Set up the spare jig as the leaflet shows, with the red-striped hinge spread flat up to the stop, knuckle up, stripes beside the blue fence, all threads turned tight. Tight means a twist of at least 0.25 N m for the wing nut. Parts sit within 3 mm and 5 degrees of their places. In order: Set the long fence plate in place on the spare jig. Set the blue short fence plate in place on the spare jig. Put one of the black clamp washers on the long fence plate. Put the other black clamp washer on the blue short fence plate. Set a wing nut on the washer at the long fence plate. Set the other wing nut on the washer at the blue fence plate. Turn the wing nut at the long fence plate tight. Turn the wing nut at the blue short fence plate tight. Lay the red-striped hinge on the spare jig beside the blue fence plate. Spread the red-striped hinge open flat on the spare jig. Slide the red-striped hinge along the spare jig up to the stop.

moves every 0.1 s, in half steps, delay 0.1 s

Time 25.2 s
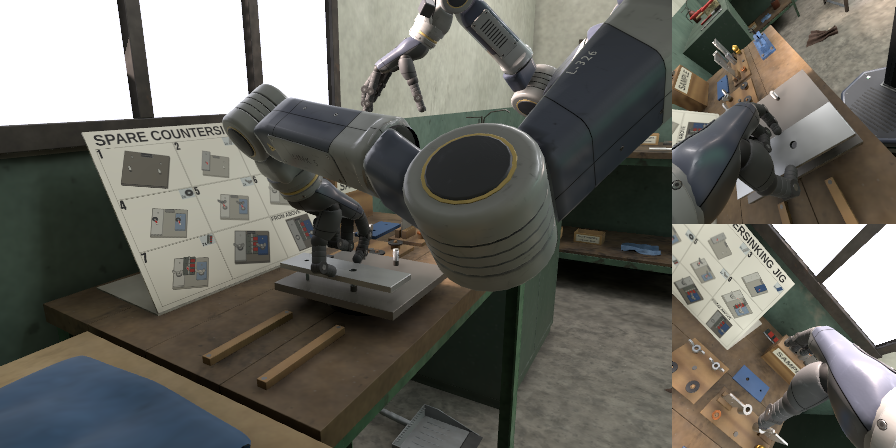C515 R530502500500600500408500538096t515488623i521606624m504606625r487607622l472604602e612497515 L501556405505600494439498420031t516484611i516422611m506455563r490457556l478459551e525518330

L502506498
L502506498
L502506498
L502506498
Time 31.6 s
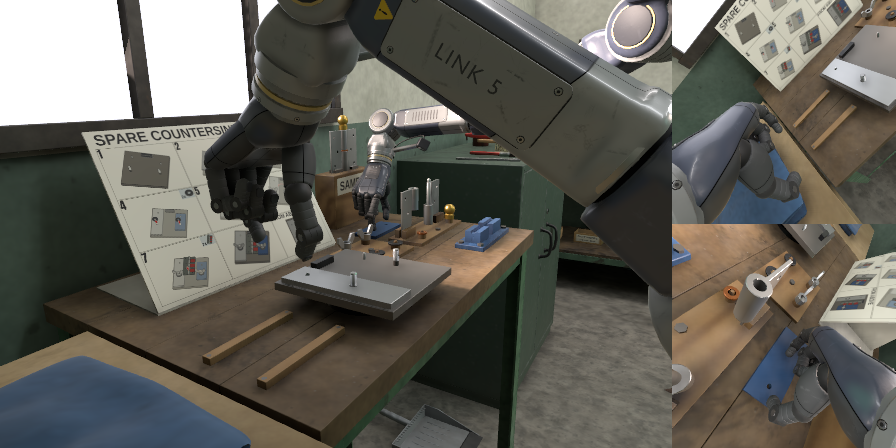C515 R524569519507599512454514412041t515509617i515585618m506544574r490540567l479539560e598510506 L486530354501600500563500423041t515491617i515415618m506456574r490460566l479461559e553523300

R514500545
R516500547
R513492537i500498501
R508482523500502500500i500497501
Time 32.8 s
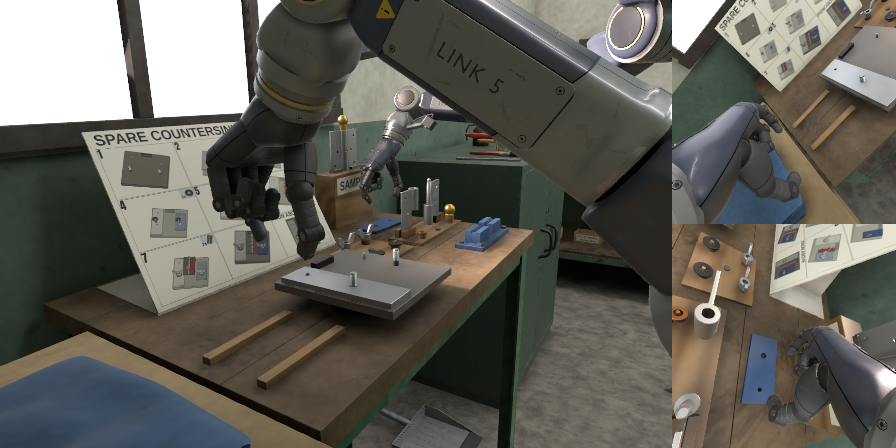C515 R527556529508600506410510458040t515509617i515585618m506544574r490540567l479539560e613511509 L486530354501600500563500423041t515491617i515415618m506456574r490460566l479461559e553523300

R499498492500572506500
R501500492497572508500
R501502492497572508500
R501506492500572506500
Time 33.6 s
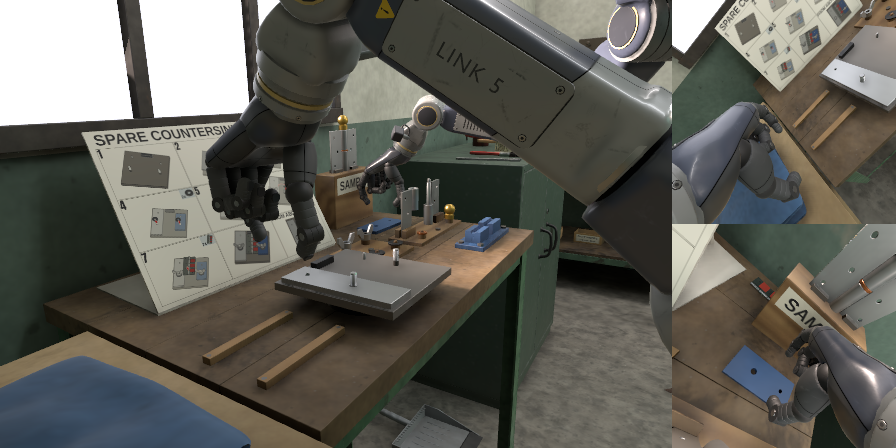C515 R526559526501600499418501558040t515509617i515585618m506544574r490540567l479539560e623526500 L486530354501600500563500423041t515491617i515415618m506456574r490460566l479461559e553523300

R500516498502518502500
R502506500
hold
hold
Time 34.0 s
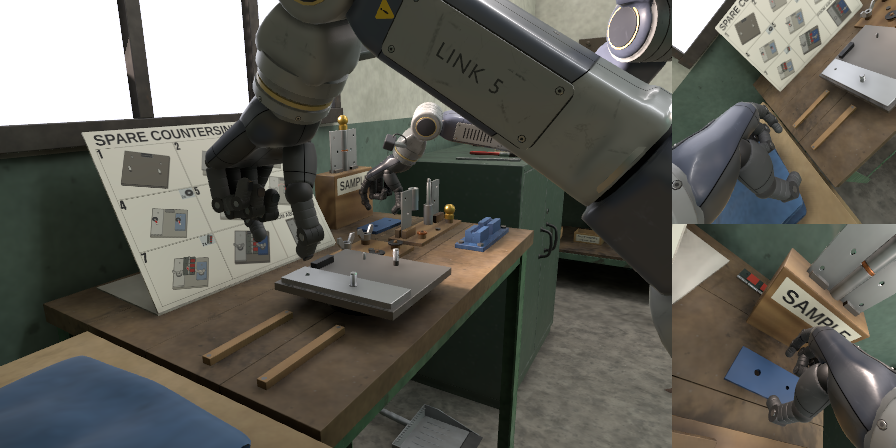C515 R526562525500600500426500567040t515509617i515585618m506544574r490540567l479539560e622529497 L486530354501600500563500423041t515491617i515415618m506456574r490460566l479461559e553523300

R498514496500496498500
R493528491498492498500
R495534490498492500500
R499534494
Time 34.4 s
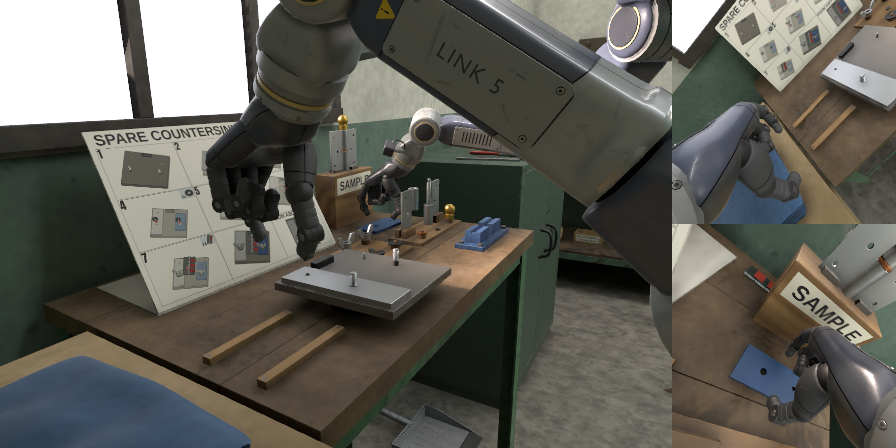C515 R525566524501600499423501564040t515509617i515585618m506544574r490540567l479539560e621529497 L486530354501600500563500423041t515491617i515415618m506456574r490460566l479461559e553523300

R500528498
R502520498
R502512498
hold
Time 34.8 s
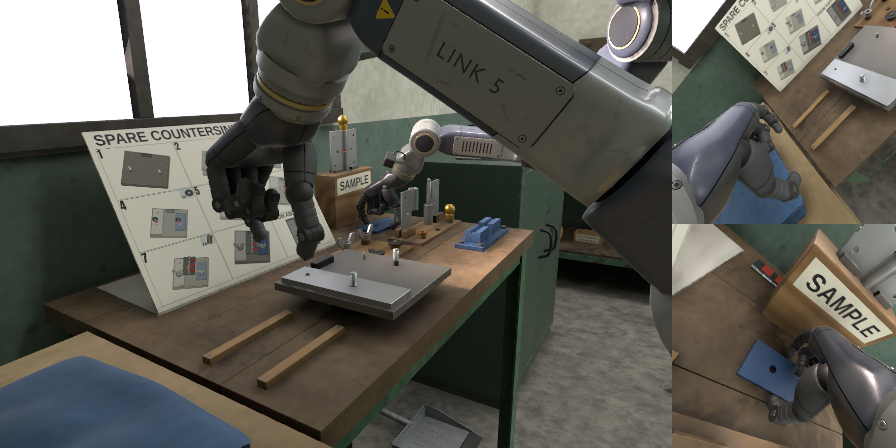C515 R524571524500600500423500563040t515509617i515585618m506544574r490540567l479539560e622531495 L486530354500600500563500423041t515491617i515415618m506456574r490460566l479461559e553523300

Rt500499500
hold
Rt500502497i500496494
R502512500t500505493i500495493
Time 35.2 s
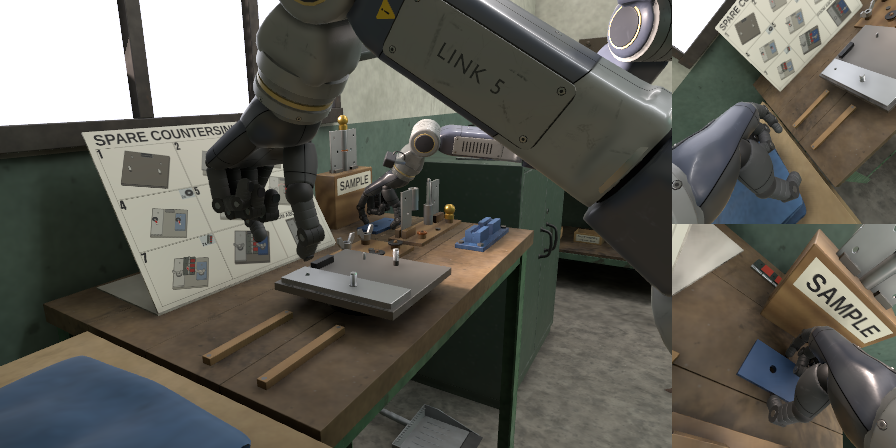C515 R524571524500600500423500563041t515509616i515585618m506544574r490540567l479539560e622531494 L486530354501600500563500423041t515491617i515415618m506456574r490460566l479461559e553523300

R502514500t501505493i501496493
R502512500t501505494i501496495
R502510500t500504502i500495501m500500499r500501499l500500499
R502508500t501515501i502484499m500500497r500500497l500500498
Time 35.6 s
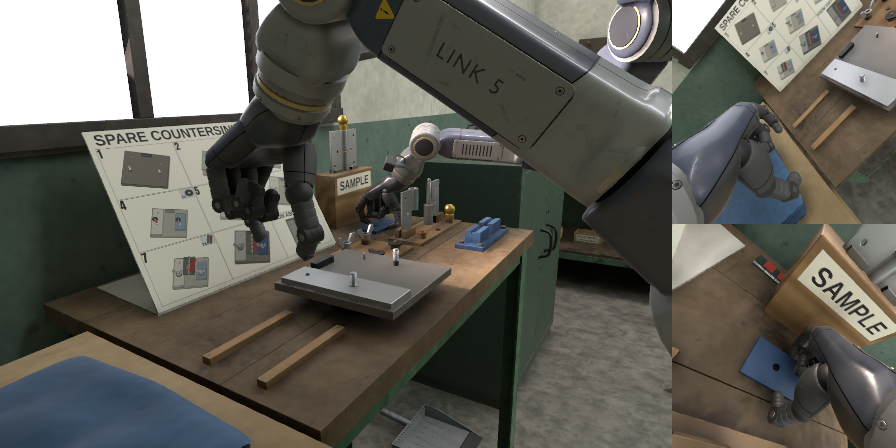C515 R524573524500600499423501563034t516513609i516580609m506544574r490540567l479539560e622532494 L486530354501600500563500423041t515491617i515415618m506456574r490460566l479461559e553523300

Rt502525498i504476494l501500497
Rt503529495i505473491m500500497r500500497 L500500502
Rt503528493i505474489m500500497r500500497l501501497
Rm500500497r500500497
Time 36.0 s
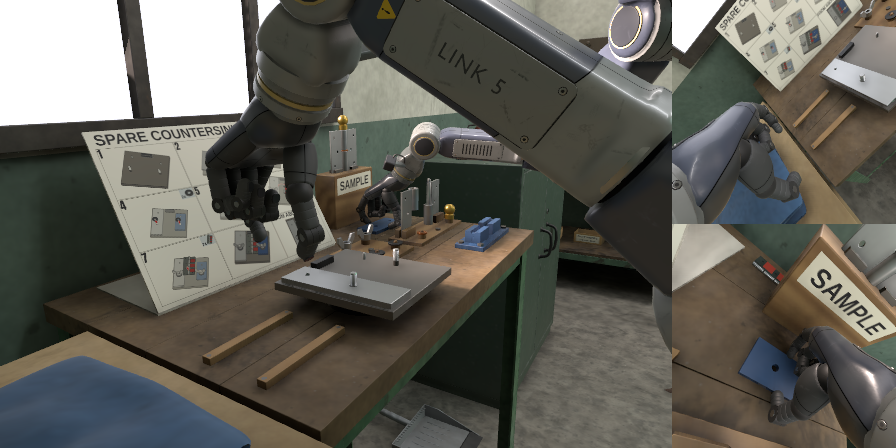C515 R524573524500600499423501564032t515514611i517578611m506544571r490540563l479539557e622532494 L486530353500600500563500423041t515491617i515415618m506456574r490460566l479461559e553523300

Ri503475489m500500497r500500497l500500498
R502508498m500500497r500500497l500500498
R502500498
R502490500m500500497r500501497l500501498
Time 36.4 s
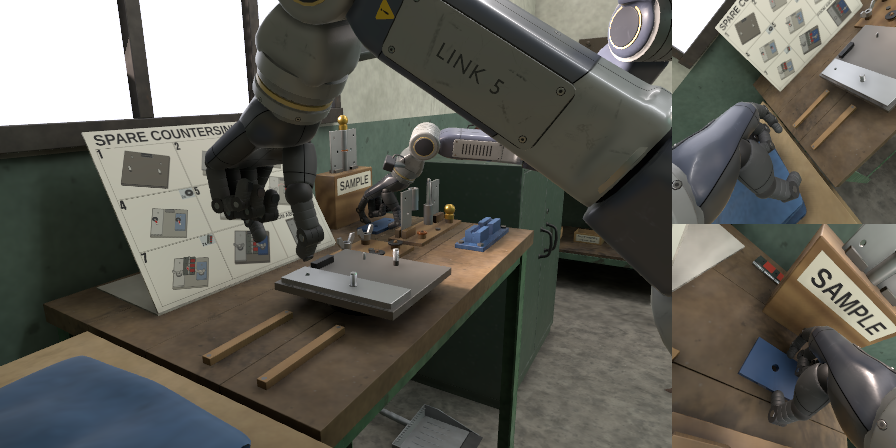C515 R524573524500600499423501564032t515514610i516578611m506544567r490540559l479539554e622532494 L486530353501600500563500423041t515491617i515415618m506456574r490460566l479461559e553523300

R502480500
R504472498e501488512
R502450496502498502500m500501498r499501499l500501499
R501430492502494500500
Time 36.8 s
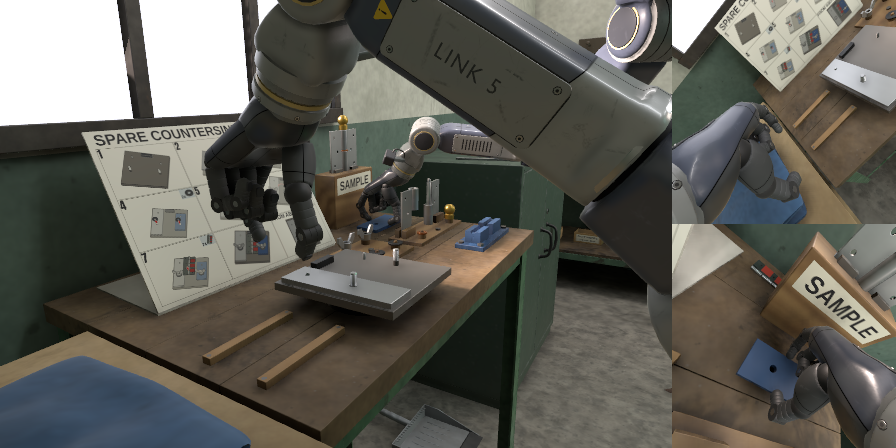C515 R524569523501600499423501563030t516515612i516578611m506544564r490541557l479540552e622531495 L486530354501600500563500423041t515491617i515415618m506456574r490460566l479461559e553523300

R499406486500492500500
R500392478500490500500t503528491r500502499l500501499e485462535
R500388476500488500500e483456539
R500390476500488500500e477454536
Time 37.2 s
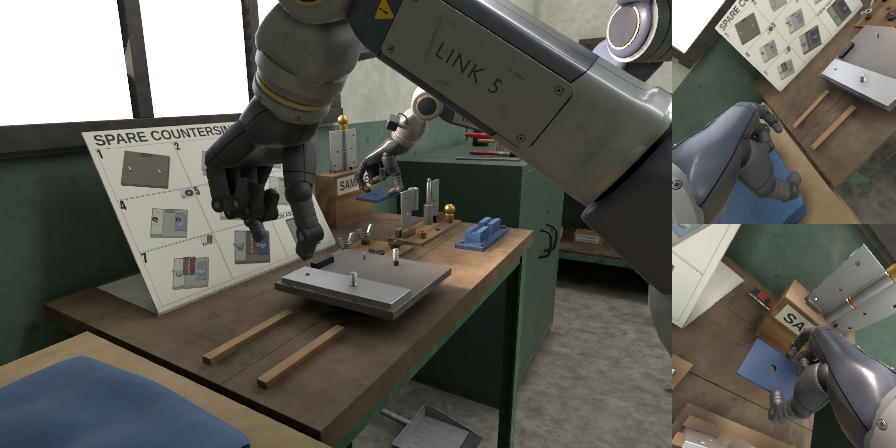C515 R524549520500600500419500558031t516515612i516578611m506545563r490542556l478542551e620525501 L486530354501600500563500423041t515491617i515415618m506456574r490460566l479461559e553523300

R500390476500488500500e473450534
R500390474500488500500e471446532
R499398460500480500500e472448528
R498410446500472500500e472454522
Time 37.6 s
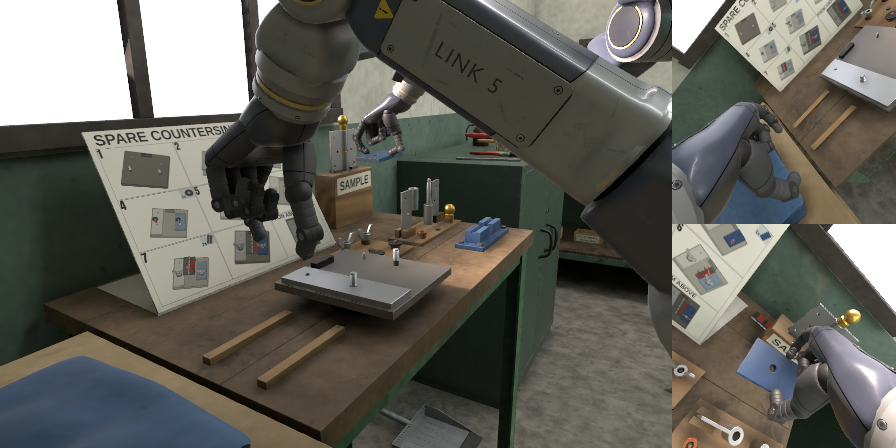C515 R524526515500600500413500550031t517515612i516578611m506545563r490543556l478542551e615515508 L486530354501600500563500423041t515491617i515415618m506456574r490460566l479461559e553523300

R499432434498468500500e473466514
R498454428498466500500e477480506
R496476425500462500500e480492500
R498488426500462500500e482498497
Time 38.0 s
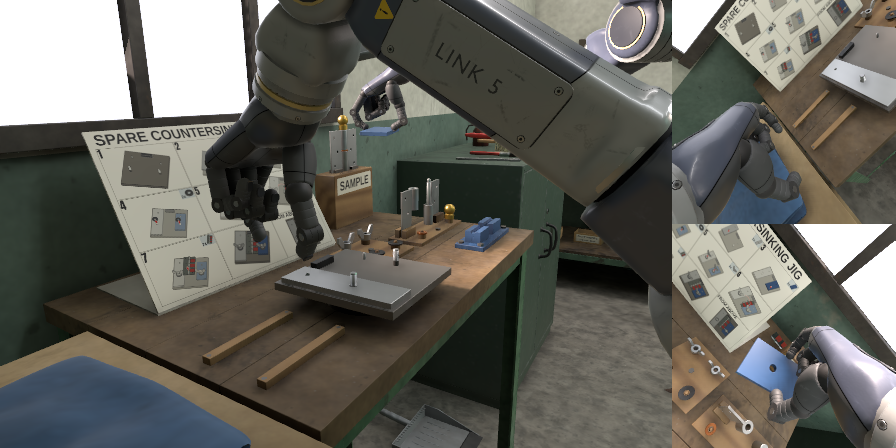C515 R523513500500600500404500527031t517515612i516578611m506545563r490543556l478542551e610507511 L486530354501600500563500423041t515491617i515415618m506456574r490460566l479461559e553523300

R498494426500462500500e480502494
R498496426500464500500e478502494
R498498426500464500500e477502492
R498496426500462500500e477500492
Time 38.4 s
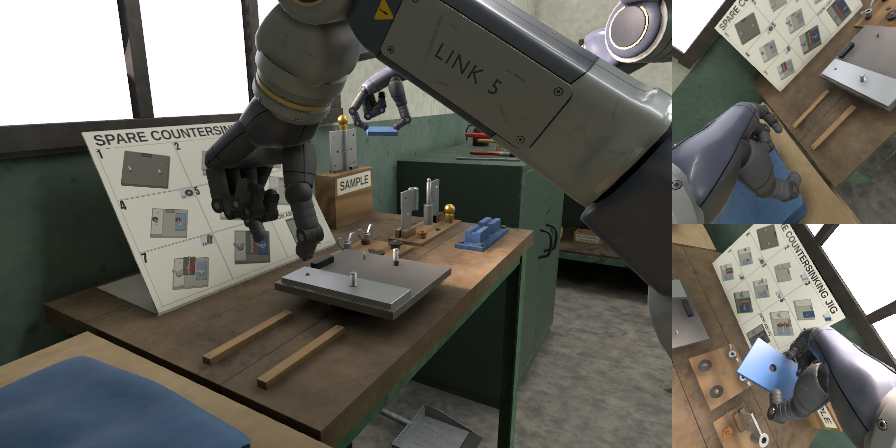C515 R522513484500600500400500499031t517515612i516578611m506545563r490543556l478542551e606507510 L486530354501600500563500423041t515491617i515415618m506456574r490460566l479461559e553523300

R498496426498462500500e473498492
R498496426498464500500e471498492
R498496426500464500500e469498489
R498496426500462500500t501527491e467496489
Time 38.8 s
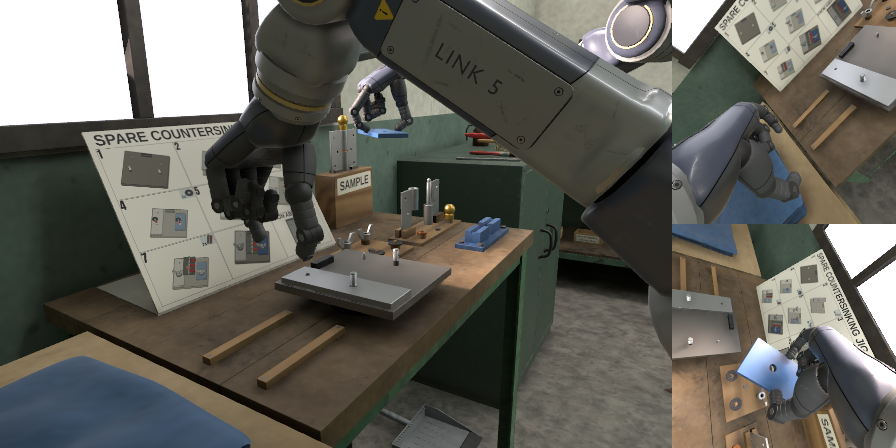C515 R521513467501600500404501471031t517515612i516578611m506545563r490543556l478542551e600507508 L486530354501600500563500423041t515491617i515415618m506456574r490460566l479461559e553523300

R498500426500462500500
R498506428500464500500
R498516428498464502500
R500532428498464502500
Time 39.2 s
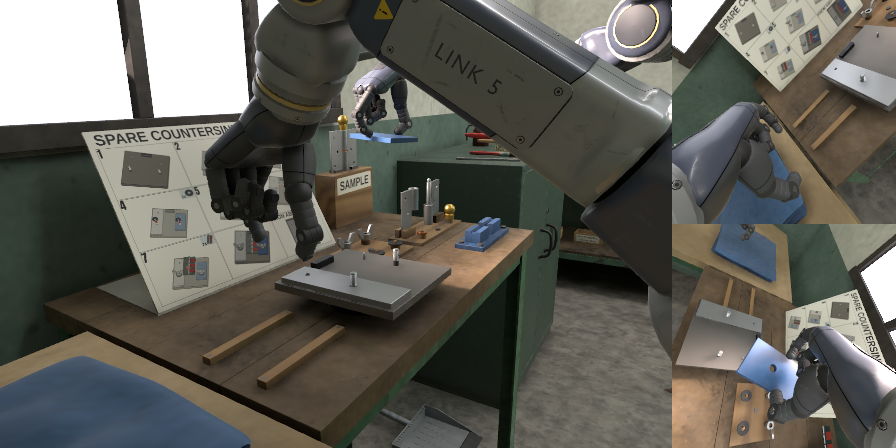C515 R520514451501600501416501445031t517515612i516578611m506545563r490543556l478542551e592507505 L486530354501600500563500423041t515491617i515415618m506456574r490460566l479461559e553523300

R500556432500466500500
R499576440500470500500e496536474
R500590454500476500500e510542477
R501596468500482502500e518548475
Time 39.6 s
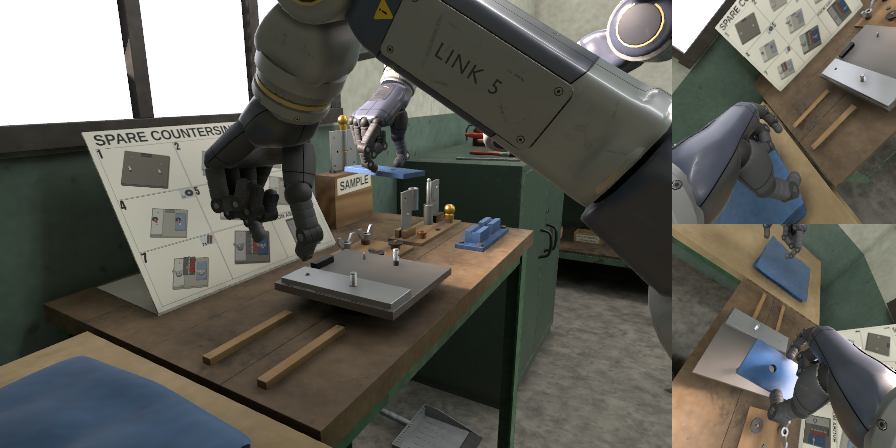C515 R519529437501600500432501426031t517515612i516578611m506545563r490543556l478542551e589513499 L486530353501600500563500423041t515491617i515415618m506456574r490460566l479461559e553523300

R502594472498486502500e522546476
R502584476498488502500e518538477
R501560484500492500500e511524485
R503536488500494500500e505514490
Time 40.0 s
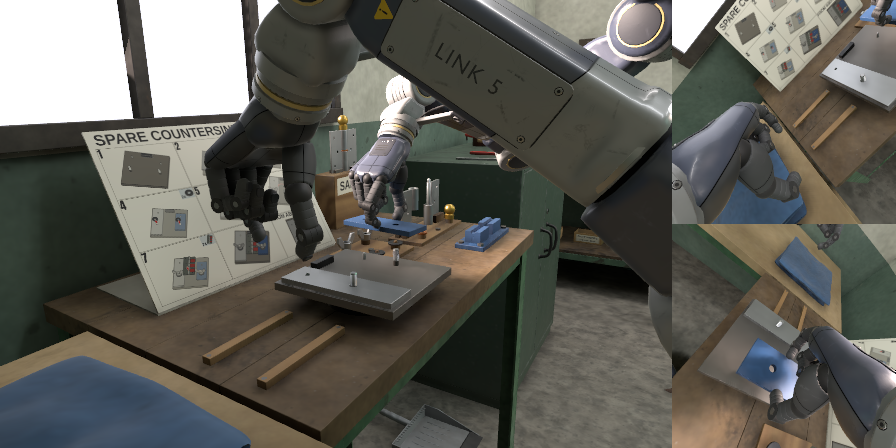C515 R519549431500600500440500420031t516515612i516578611m506545563r490543556l478542551e593522494 L486530354501600500563500423041t515491617i515415618m506456574r490460566l479461559e553523300

R502514494
hold
hold
hold
hold
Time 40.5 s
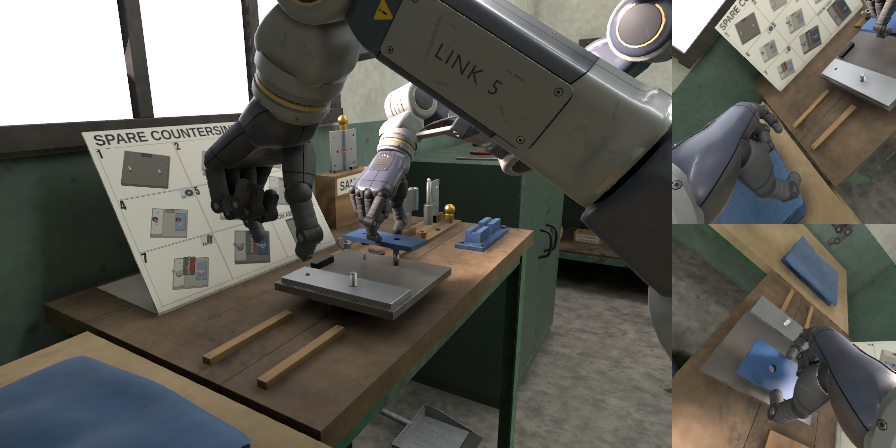C515 R519552430500600500442500419031t516515612i516578611m506545563r490543556l478542551e594524492 L486530354501600500563500423041t515491617i515415618m506456574r490460566l479461559e553523300

hold
R504494502
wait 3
R500500500502500498500
R500504500502498494500
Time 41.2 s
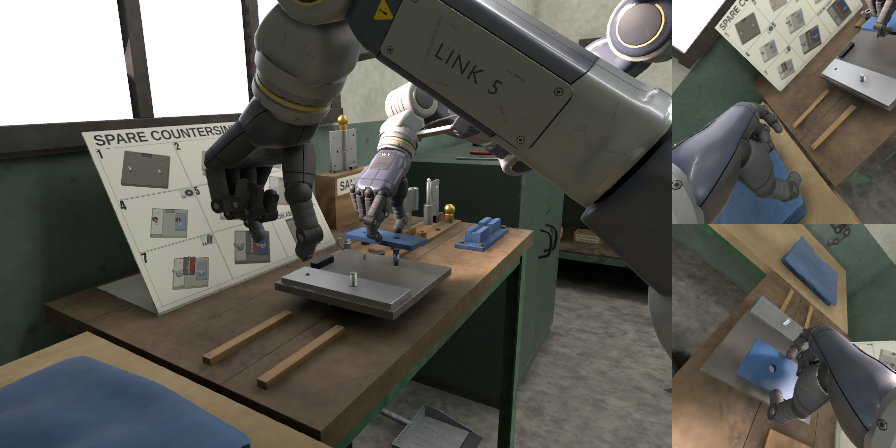C515 R519552430500600500442500419031t516515612i516578611m506545563r490543556l478542551e594524492 L486530354501600500563500423041t515491617i515415618m506456574r490460566l479461559e553523300

R498506500501496490500
R498506502501496492500
R500506500500498496500
R504508500
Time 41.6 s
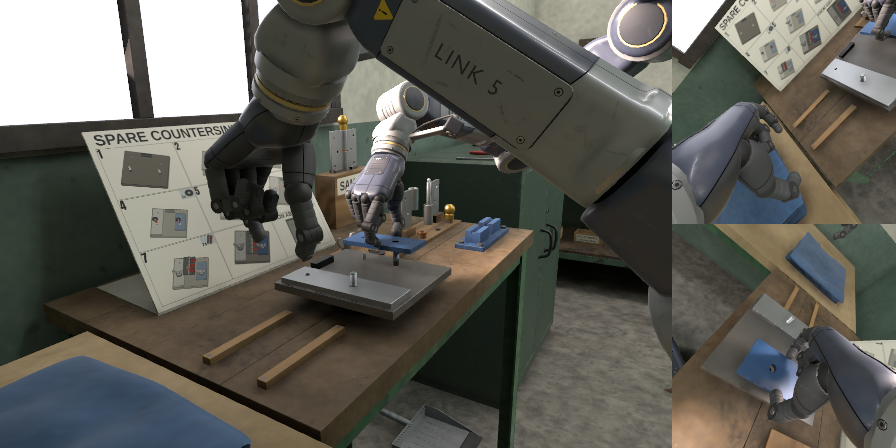C515 R518554430506600501444504417031t516515612i516578611m506545563r490543556l478542551e591523492 L486530353501600500563500423041t515491617i515415618m506456574r490460566l479461559e553523300

R504508500
R504508502
R502508502
R502508500t501527490i504475490
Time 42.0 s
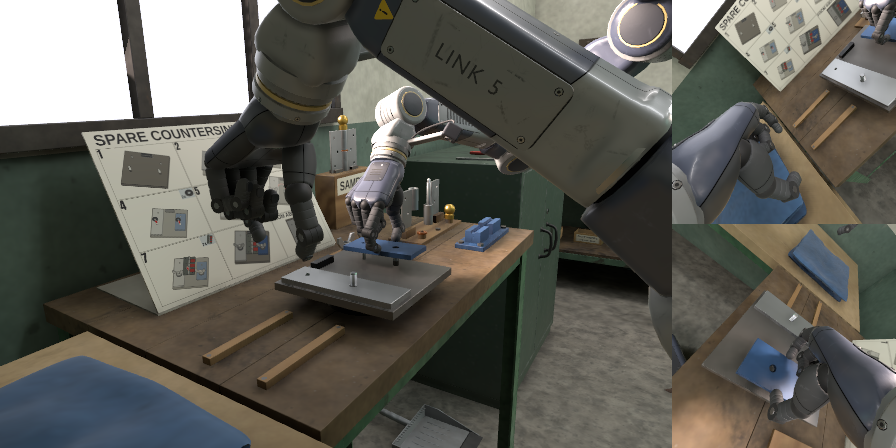C515 R518556430507600501444505417031t516515612i516578611m506545563r490543556l478542551e591524491 L486530353501600500563500423041t515491617i515415618m506456574r490460566l479461559e553523300

R502508500
R502508500
R502508500
R502508500500498500500
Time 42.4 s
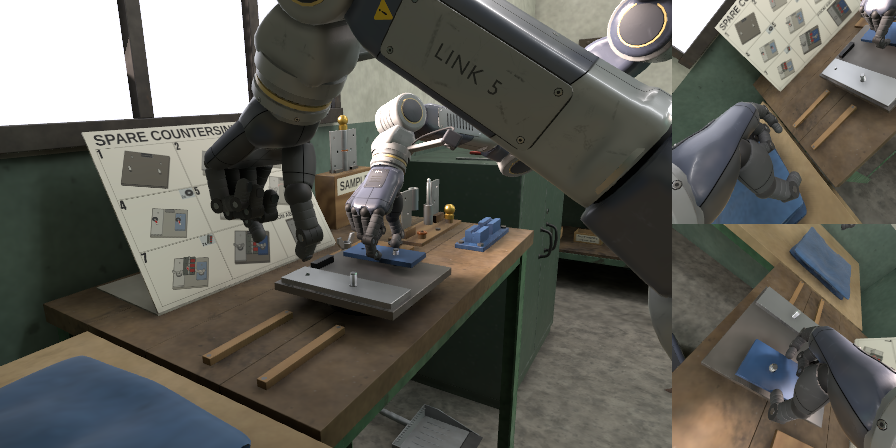C515 R518559430507600501444505417031t516516612i517578611m506545563r490543556l478542551e592525491 L486530354501600500563500423041t515491617i515415618m506456574r490460566l479461559e553523300

R502508500
R502508500
R502508500500500500500
hold
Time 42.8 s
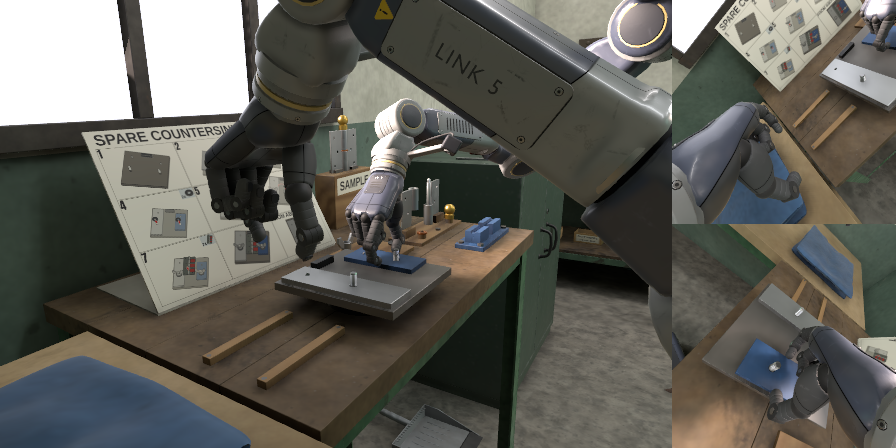C515 R518561431507600501444505417031t517515612i517578611m506545563r490543556l478542551e593525490 L486530354501600500563500423041t515491617i515415618m506456574r490460566l479461559e553523300

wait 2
R504504500t500521494i501481494
R504502500t500507499i500493499
R502500500t500499501i500501501
R502498500t501498503i501502504
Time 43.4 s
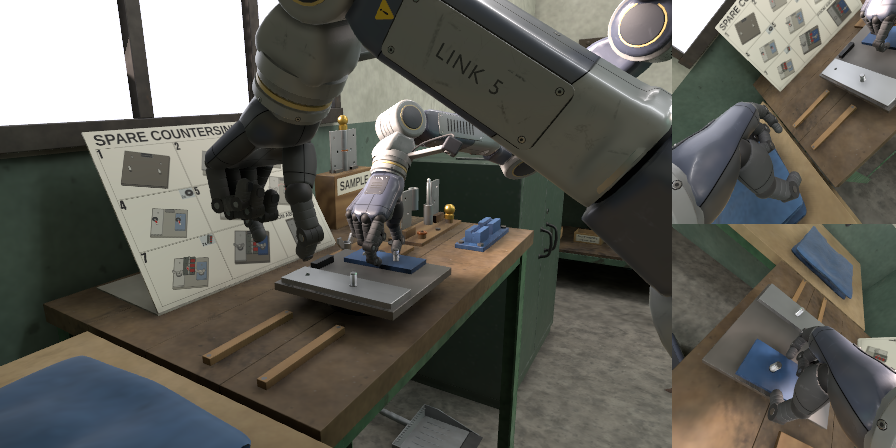C515 R518561430507600501444504417031t516515612i516577611m506545563r490543556l478542551e593526490 L486530354501600500563500423041t515491617i515415618m506456574r490460566l479461559e553523300

R502494500t500497505i501504506
R502492502t499498504i500503505
R504486502t499499503i500501503
R504476500t500499501i500501502m500500502r500499501l500499501
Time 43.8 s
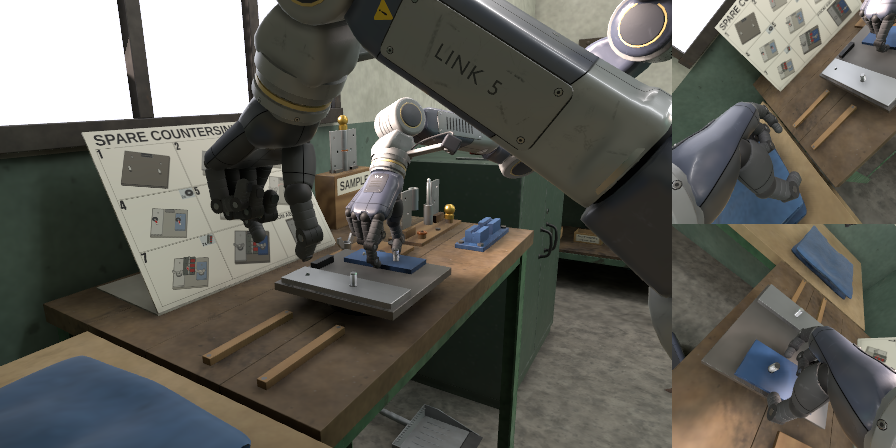C515 R518560430507600501444505417036t516512617i517581617m506545563r490543556l478542551e592525490 L486530353501600500563500423041t515491617i515415618m506456574r490460566l479461559e553523300

R502454500t500498500i499502501m500499506r500500503e483476513
R502434500t499497499i498503500m500500506r500499504l501498505
R502434500m500500506r500497504l501499503
R502444500m500500505r500498506l501499506
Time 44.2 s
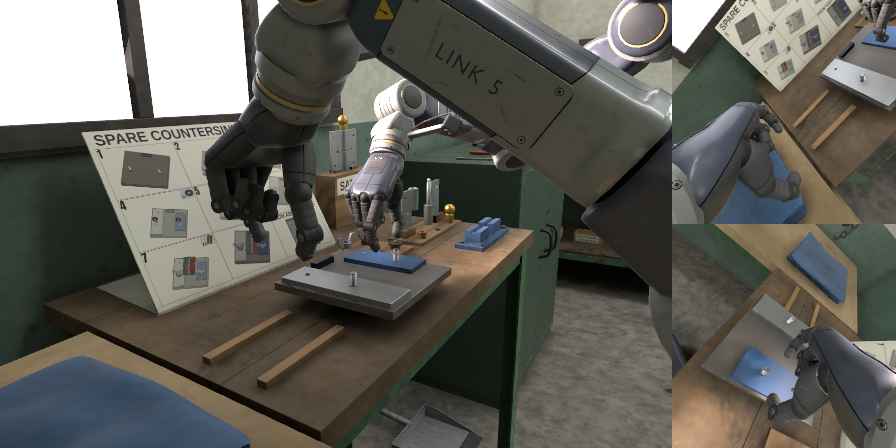C515 R518551430507600501444505417038t516510617i516583618m506544568r490542559l478541553e589521492 L486530353501600500563500423041t515491617i515415618m506456574r490460566l479461559e553523300

R504468500m500499504
Ri500501500m500499503l500499504
Rr500500502
Rm500500501
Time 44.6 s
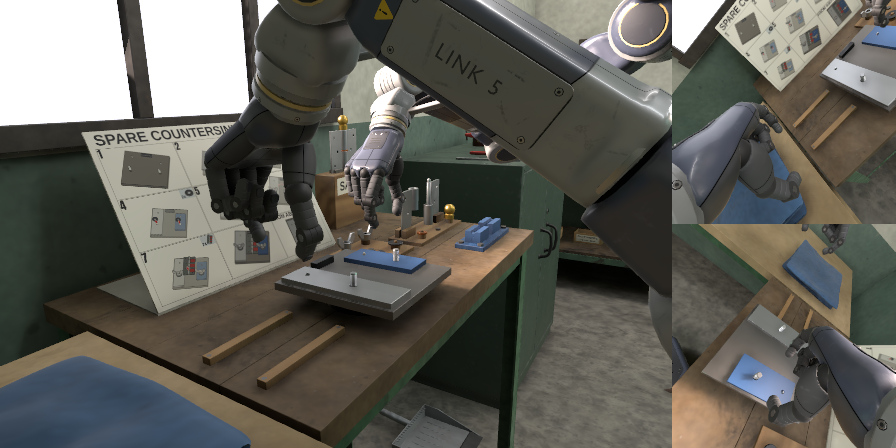C515 R518544430507600501444505417040t515509617i515585618m506543574r490540565l479539559e587518493 L486530353501600500563500423041t515491617i515415618m506456574r490460566l479461559e553523300

hold
R502498500
B501504500
B502516501
B504531502
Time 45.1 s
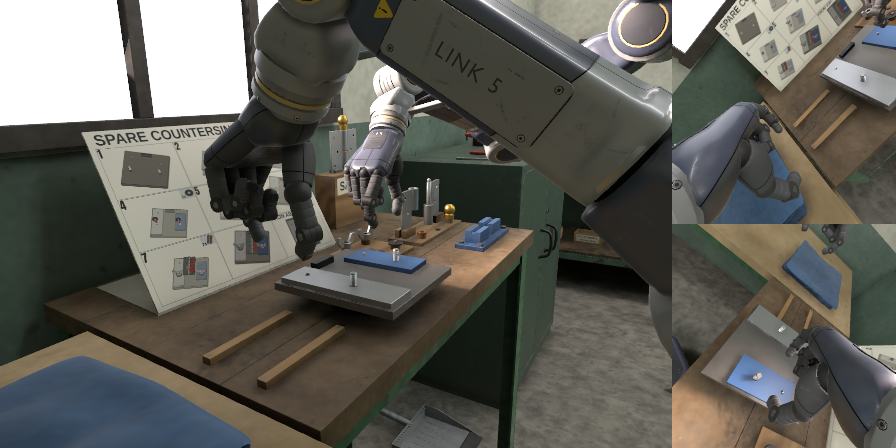C515 R518544430507600501444504417040t515509617i515585618m506543574r490540566l478539559e587518493 L485529353500600500563500423041t515491617i515415618m506456574r490460566l479461559e553523299

B505540502
L495504486502500500500 B505541502
B504533502
B503518501
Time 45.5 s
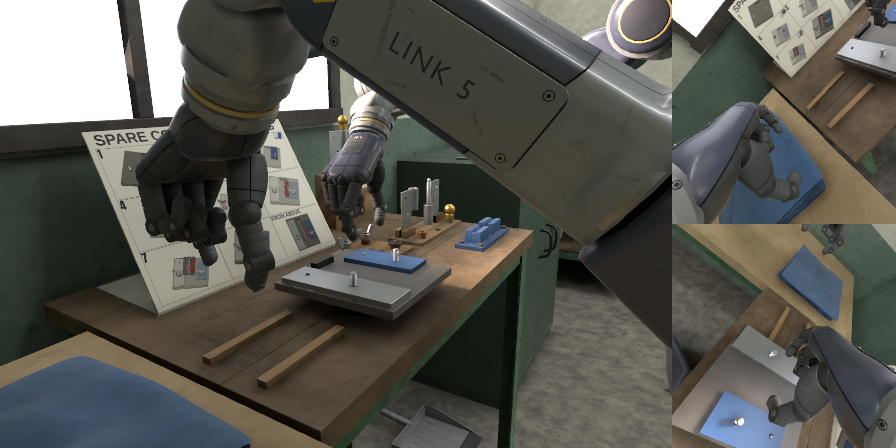C515 R508544413507600502445505417040t515509617i515585618m506543574r490540566l478539559e578518479 L476530336501600501564500423041t515491617i515415618m506456574r490460566l479461559e546523286

hold
hold
hold
hold
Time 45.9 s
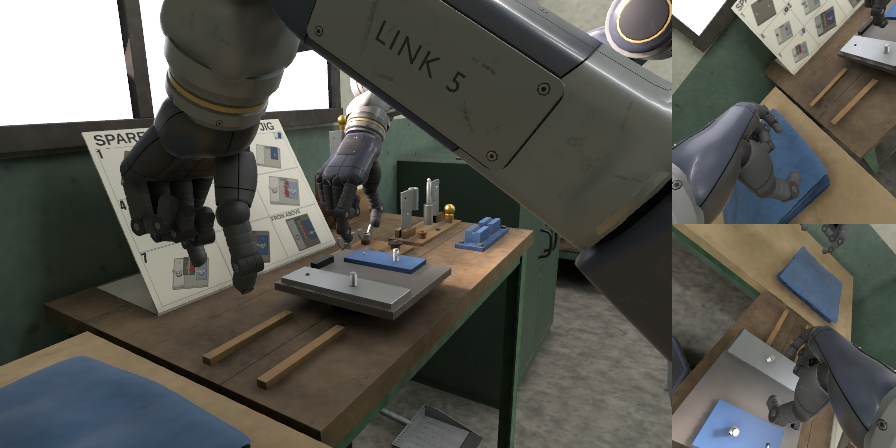C515 R508544413507600501445504417040t515509617i515585618m506543574r490540566l478539559e576518476 L476529336500600500564500423041t515491617i515415618m506456574r490460566l479461559e543523282

hold
hold
hold
hold
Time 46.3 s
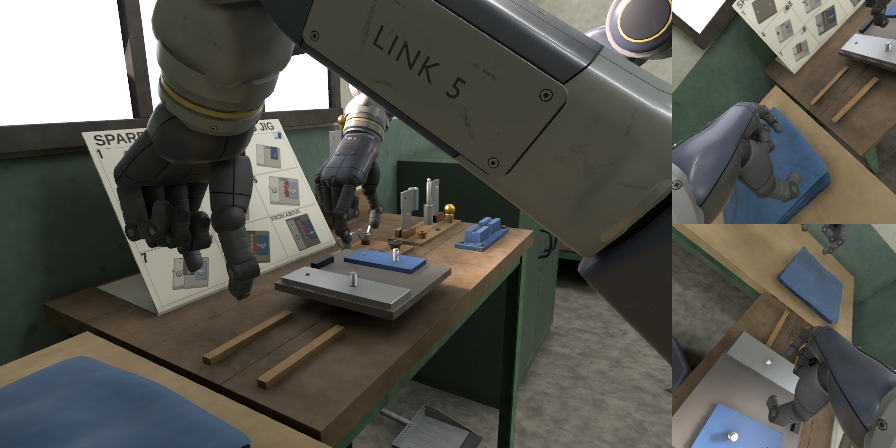C515 R507544411507600501445505417040t515509617i515585618m506543574r490540566l478539559e576518475 L475530334500600500564500423041t515491617i515415618m506456574r490460566l479461559e544523282

hold
R508506525500512502500t500501499i500498498
R512516549500528502500t500505492i500495492
R519528580500544502500
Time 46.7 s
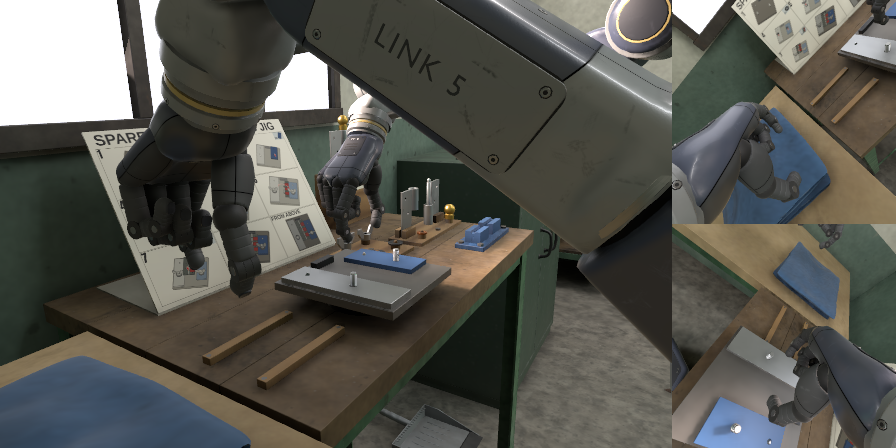C515 R508545416506600501440504420039t515510616i515584617m506543574r490540566l478539559e578519476 L475530335500600500564500423041t515491617i515415618m506456574r490460566l479461559e544523282

R523534604500556504500t501504493i501496493
R526538619501562506500t501504496i501496496e606546501
R526540619502564504500t501503499i500499500e599540488
R525538612502562504500t500506499i500496500m500500499r500500499l501500499e586538475
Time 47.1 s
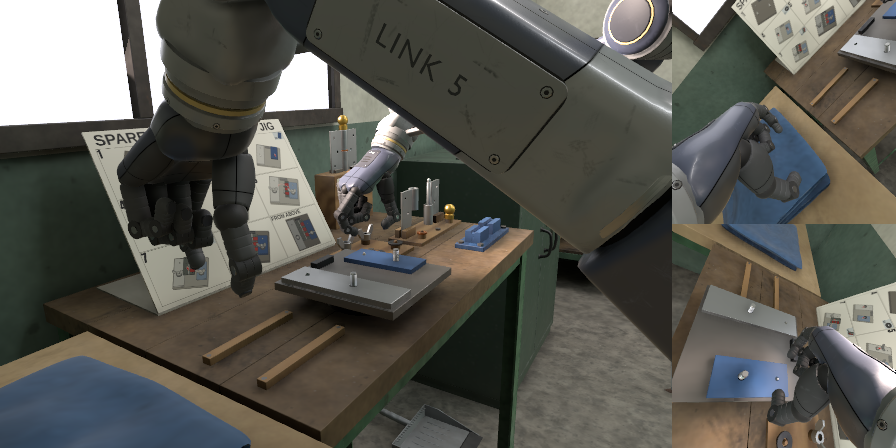C515 R513553438503600499412502452029t516516607i516577608m506543574r490540566l478539559e598528477 L476530335500600500564500423041t515491617i515415618m506456574r490460566l479461559e544524282

R521536604504556504500t500502499i500498499m500501500r500500501l501500500
R517528582504544502500t500504499i501495498m500500499r500500499l500500499
R514518553504530500500t500499500i500500499m500500501r500500501l500500501
R508508525502514500500i500501500
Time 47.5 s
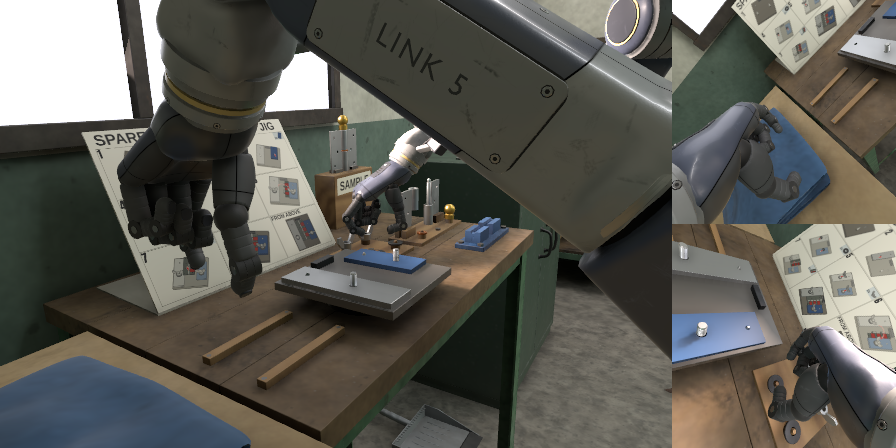C515 R517560458500600499401500489023t516520606i517574607m506544574r490540565l479539559e614536471 L476530335500600500564500423041t515491617i515415618m506456574r490460566l479461559e544523282

R503502506
hold
hold
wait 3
R500500498
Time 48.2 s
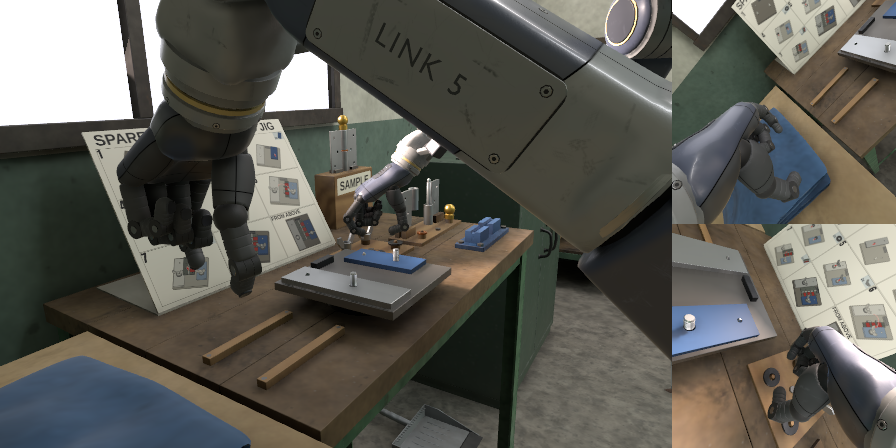C515 R517560460500600500400500492026t516518607i516575607m506543575r490540566l479539560e615537470 L476530335500600500564500423041t515491617i515415618m506456574r490460566l479461559e544523282

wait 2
R502498500
hold
R502504500
R502516502
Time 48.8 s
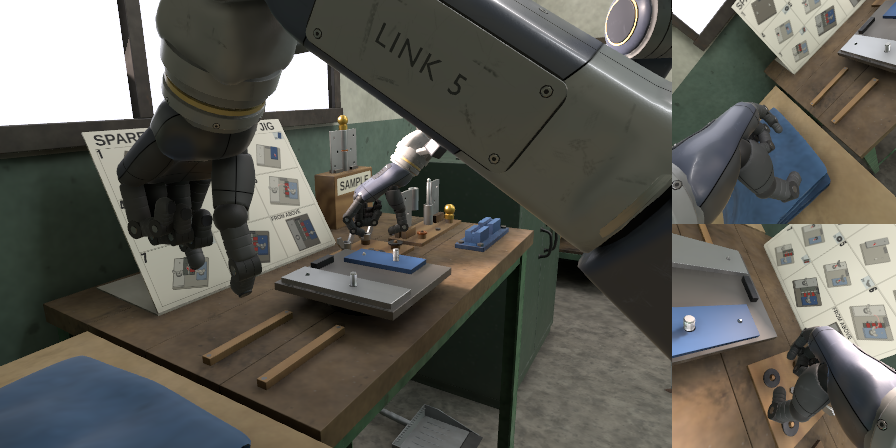C515 R517560460500600500400500492026t516518607i516575607m506543575r490540566l479539560e615537470 L476530335500600500564500423041t515491617i515415618m506456574r490460566l479461559e544523282

R504524502
R504526500
R502526498
R502526500
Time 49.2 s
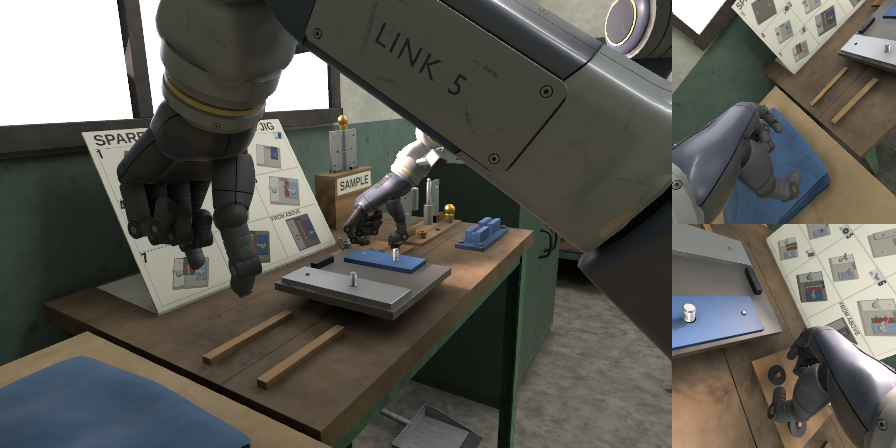C515 R517566460500600500400500492026t516518607i516575607m506543575r490540566l479539560e616539467 L476530335500600500564500423041t515491617i515415618m506456574r490460566l479461559e544523282

R502520500
R502510500
hold
hold
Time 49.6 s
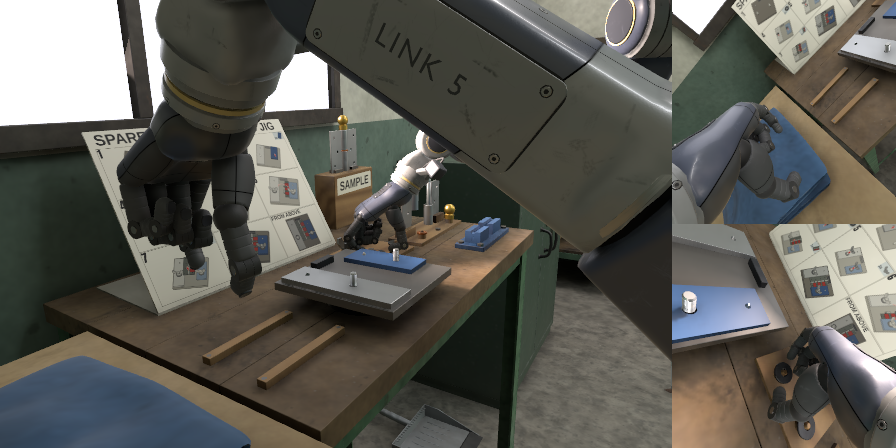C515 R517569460500600500400500492026t516518607i516575607m506543575r490540566l479539560e617540465 L476530335500600500564500423041t515491617i515415618m506456574r490460566l479461559e544523282

hold
Rt501505500i500495501
R502498500
Ri501495500
Ri501495500
Ri501495500
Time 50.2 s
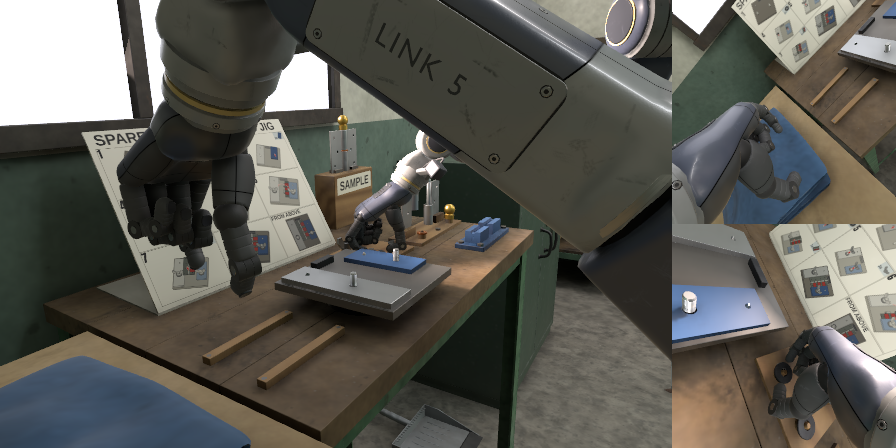C515 R517569460500600500400500492019t517523607i517571608m506543575r490540566l479539560e617540465 L476530335500600500564500423041t515491617i515415618m506456574r490460566l479461559e544523282

Rt500502500i500495500
Rt500503500i500495500
Rt500504500i500495500
Rt501504500i500500499
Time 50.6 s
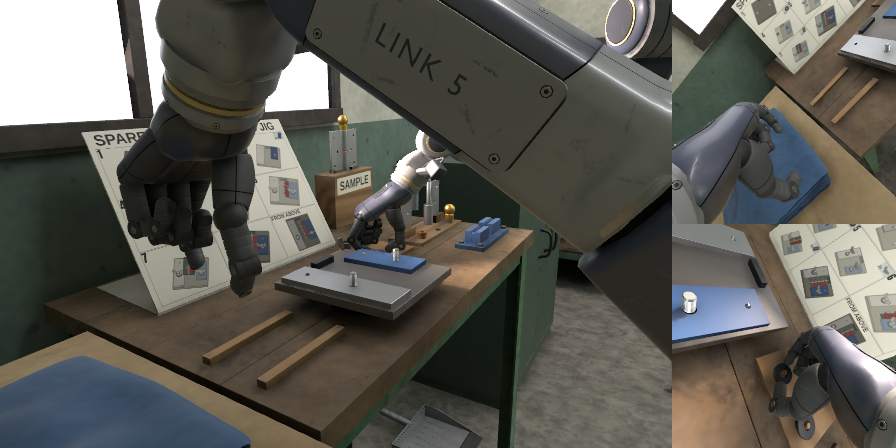C515 R517569460500600500400500492014t517525607i517565608m506543575r490540566l479539560e617540465 L476530335500600500564500423041t515491617i515415618m506456574r490460566l479461559e544523282

Rt500501498i500497498m500500499r500500499l500500499
Rt500504498i501494497m500500497r500500497l500500498
Rt501507497i502491496l501500497
R502490500m500500497r500500497
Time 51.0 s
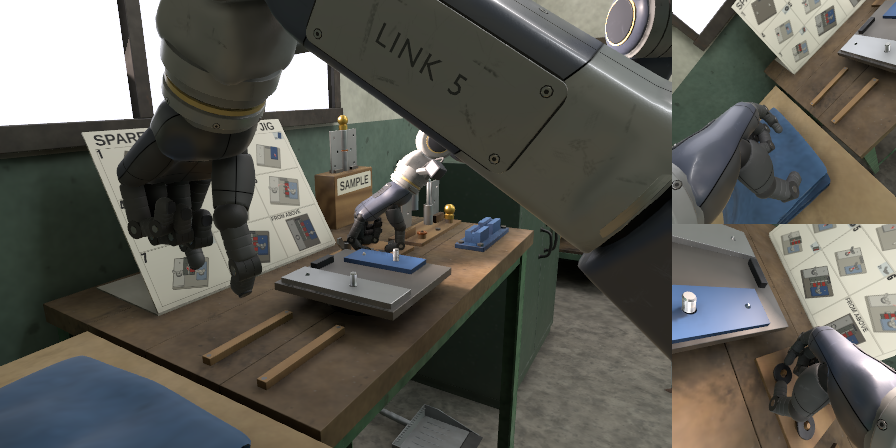C515 R517569460500600500400500492014t517526607i517565608m506543573r490540564l479539559e617540465 L476530335500600500564500423041t515491617i515415618m506456574r490460566l479461559e544523282

R502476500t500507497m500500497r500500497l501501497e495490518
R499458486500502500500i501491496m500500497r500500497e486488521
R493446459500504500500m500500497r500500497l500500498e470488518
R486442433500506500500m500500497r500500497l500500498e453488514
